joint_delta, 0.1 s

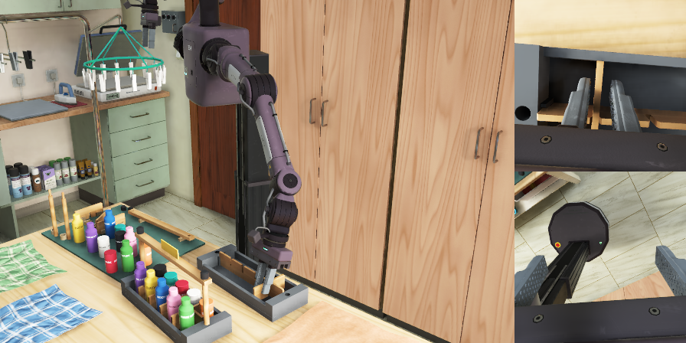R joints 46 142 12 140 -81 73 133, 222 -282 566, 12 6 -99, 2 -100 -6, 110. L joints 8 85 -98 48 22 28 -59, 166 774 49, 31 10 -94, 32 -95 0, 20. Torso joints 925. Base. Camera 636 1920 827, -35 -87 -34, -93 37 0

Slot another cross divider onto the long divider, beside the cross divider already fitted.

R501500499500499499499500 L510546505560484487479494 B500500500
